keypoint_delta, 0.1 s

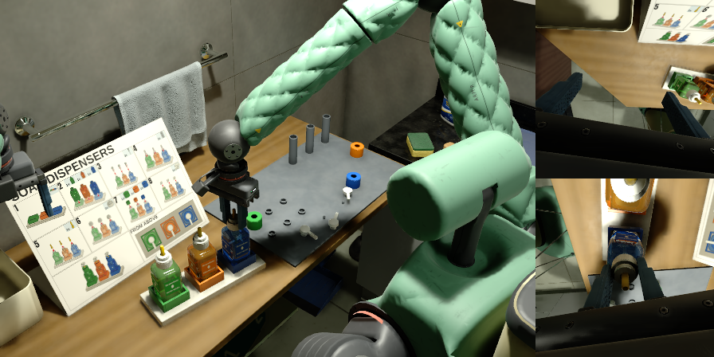R -81 811 947, 1 100 -1, -83 1 56, 33. L -455 639 742, 0 100 0, 80 0 61, 110. Camera 1776, 0 59 81, 100 1 0

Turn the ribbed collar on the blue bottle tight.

R499500498512501495490501509 L500500499500500500500500500
